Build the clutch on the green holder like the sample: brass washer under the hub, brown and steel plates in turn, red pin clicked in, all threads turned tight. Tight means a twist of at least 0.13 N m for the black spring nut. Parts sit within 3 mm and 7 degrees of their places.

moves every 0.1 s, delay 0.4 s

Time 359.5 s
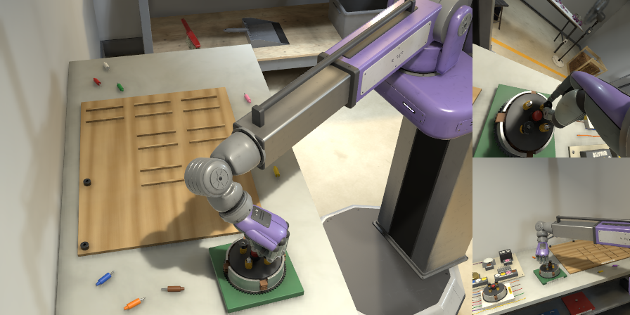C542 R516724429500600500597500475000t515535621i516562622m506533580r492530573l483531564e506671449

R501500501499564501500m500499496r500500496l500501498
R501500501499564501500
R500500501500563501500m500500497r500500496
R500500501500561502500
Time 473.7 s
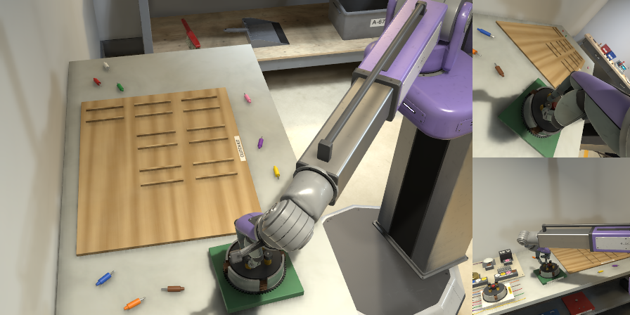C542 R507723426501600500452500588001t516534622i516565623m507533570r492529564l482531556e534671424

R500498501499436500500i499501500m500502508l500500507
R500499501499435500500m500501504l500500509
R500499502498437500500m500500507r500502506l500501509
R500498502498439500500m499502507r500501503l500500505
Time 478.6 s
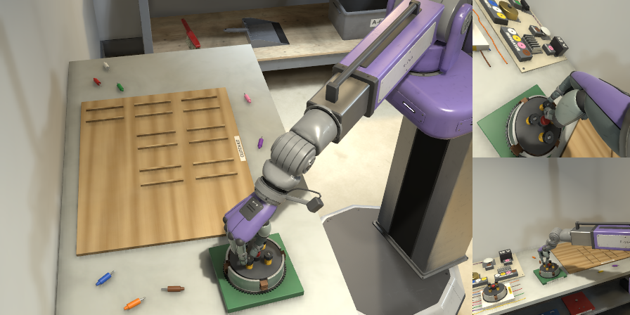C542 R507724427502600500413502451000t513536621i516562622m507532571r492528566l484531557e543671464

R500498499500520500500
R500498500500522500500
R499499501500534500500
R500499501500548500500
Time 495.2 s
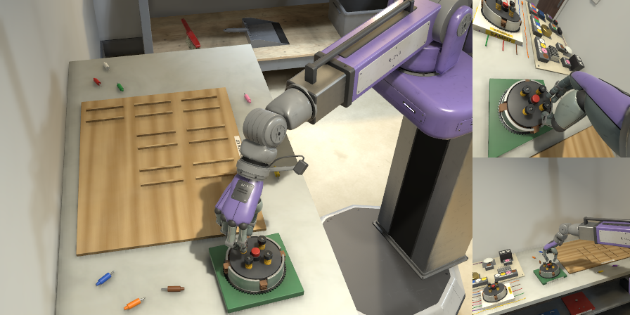C542 R504722437499600502462501408028t514526622i523569623m506569623r492531578l482532570e532670480

R501499501
hold
hold
hold
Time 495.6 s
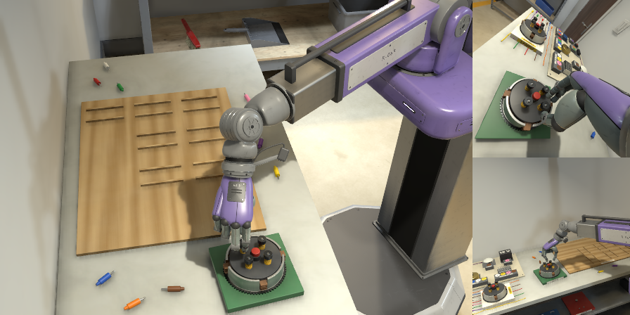C542 R503722437500600500490500401028t515526622i523569623m506569623r492531578l482532570e522670481

hold
R500502501
R500505501
R500506501
R500506501499499500500
hold
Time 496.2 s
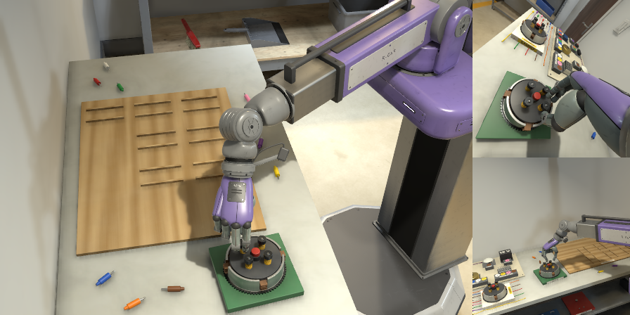C542 R503722437500600500490500401028t515526622i523569623m506569623r492531578l482532570e521670481

hold
hold
Rt500501500i500501500m500498500
Rt500505500i500498500m500495500
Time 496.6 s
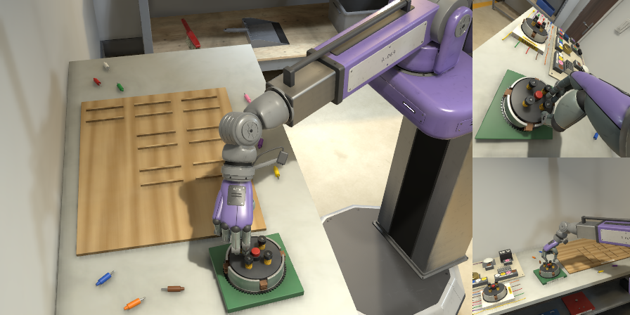C542 R503724436500600500490500400028t515526622i523569623m506569623r492531578l482532570e521672481

Rm500495500
Rt500504500m500495500
Rt500504500i500498500m500495500
Rt500504500i500498500m500495500
Rt500504500i500497500m500495500
Rt500504500m500495500
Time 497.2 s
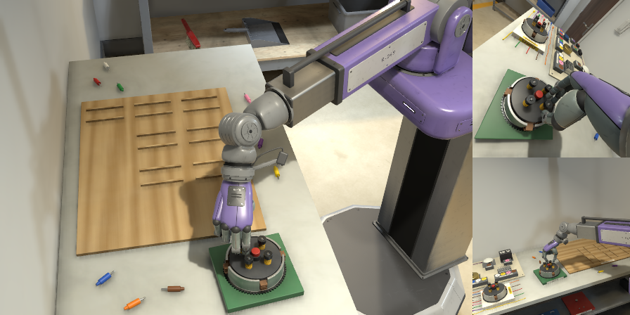C542 R503725436500600500491500400024t515528622i523568623m506566623r492531578l482532570e521672481

Rt500499500i500497500m500495500
Rm500500499
Ri500497500
Ri500497500m500501499
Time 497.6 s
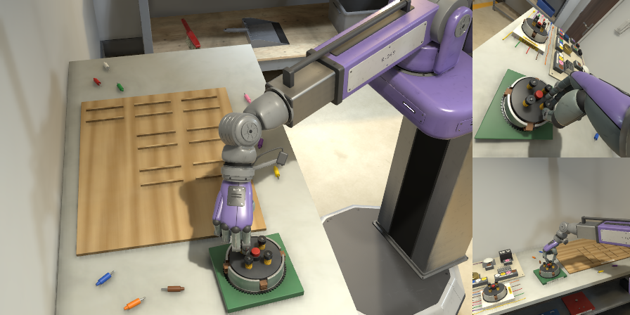C542 R503725436500600500491500400014t515533622i523565623m506559623r492531578l482532570e521672481

Rt500501500i500501500m500499500
Rt502518493i499493498m499491496r500500498l501500499
Rt504533483i498484495m499483491r500499496l501499496
Rt505537478i497480493m499481489l502499496
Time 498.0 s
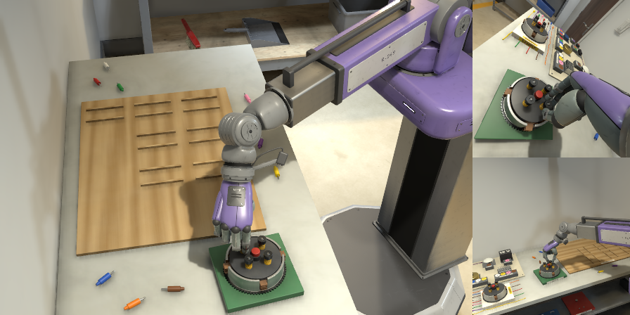C542 R503725436500600500491500400013t515532622i523563623m506558623r492531578l482532570e521672481

Rt504532482i497482494m500485492r500499496l502499496
R500499500500501500500t505528484i496481493r500499496l502500496
Rt506528483i496478491m500495497r500499496l501499496
R499499500500501500500t507531480i496475490m500494496r500499496l501499496
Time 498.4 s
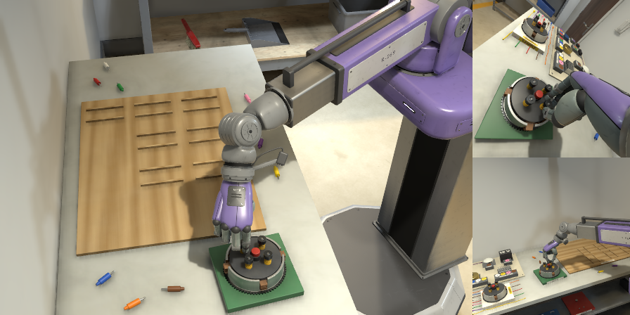C542 R503725436500600500491500400009t515535621i523562623m506556622r492531577l482532570e521672481

R499499500500502500500r500499496l500499496
R499499499500503501500t507534479i495473489m499492496r500499496
R498499499500505501500i496472489r500499496
R498499499500506500500i495472489r500500496l500501498
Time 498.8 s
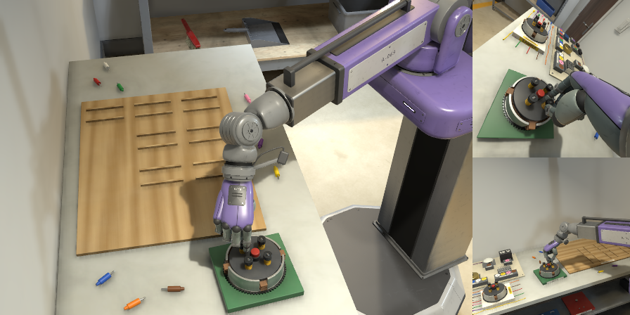C542 R504725437500600500490500400000t514542619i523562623m505543615r492529573l484531564e521672481

R498500499500507500500t507535477m499492495
R498500499500509500500t507535477i494471488r500500497
R498500500499510500500
R498500500499511501500t507536477m499493495r500501497
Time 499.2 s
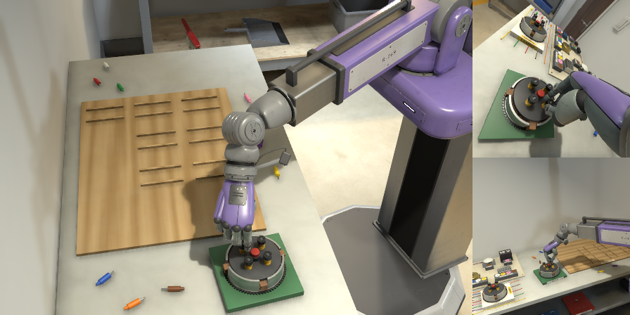C542 R504725437500600500488500401000t515542619i525561622m505541615r492528568l483530559e523672481

R498499500500511501500t507537476m499492495
R498499499500497500500t505537475i496486493m499494498
hold
Ri496487493m499495498
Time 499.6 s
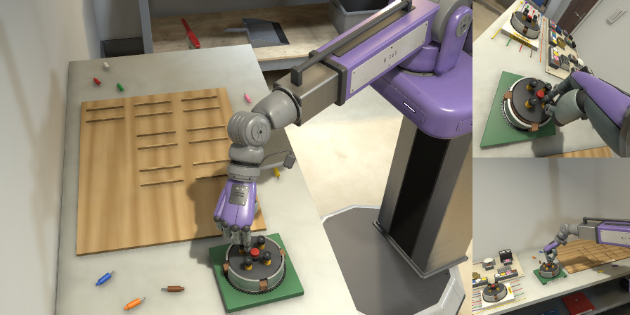C542 R504725437501600500476500403000t515542620i526559622m505539615r492528565l483531557e525672481

Rt508537474i496486492m499494496
hold
Rt508537473
hold
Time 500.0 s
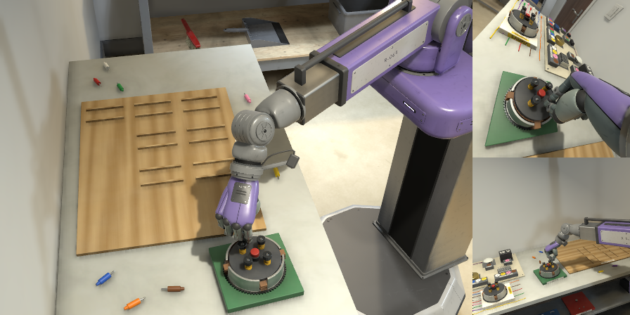C542 R505725438501600500475500403000t515548619i522546618m504534614r492529564l483531557e526672482

Ri496486492m498494496
R499500500500500500500t507536472i497486492m498493495
Rt507535472m497493495
Rt507534473i498486492
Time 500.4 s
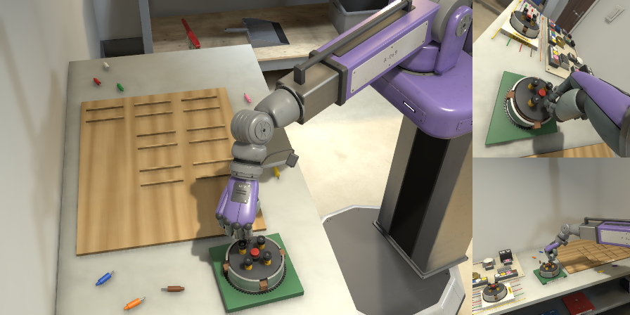C542 R505725438501600500475500403000t514548619i523547619m504533614r492529564l483531557e526672482

Rt507533473i500486492m497494495
Rt506533473m497495495
R500500500t507532473i502487492
Rt507532473i504488493m498498496
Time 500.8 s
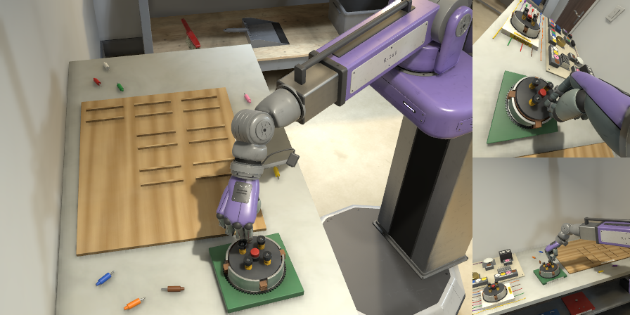C542 R505725439501600500475500403000t513549619i521548619m503533614r492529564l483531557e527672483

Rt507532474m498499497
Rt507531474i504489493m498500497
Rt506531475i504489494
R500499501m497500499
